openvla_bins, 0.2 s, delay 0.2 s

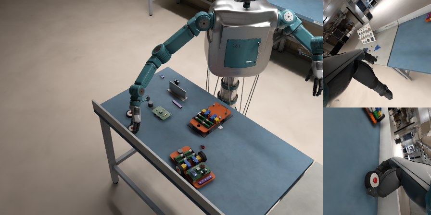R -168 119 1847, -33 73 60, 21 68 -70, 51, tips 16 14 125, 24 81 125, 6 80 125. L 776 -109 1643, 0 72 69, -4 -69 72, 96, tips 15 12 123, 21 -106 124, 4 -106 125. Base. Camera 1389, 0 -72 -69

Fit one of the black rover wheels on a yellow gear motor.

160 114 130 136 148 128 97 128 128 128 128 128 128 128 128 128 128 128 128 128 128 128 255 128 128 128 128 128 128 128 128 128 128 128 128
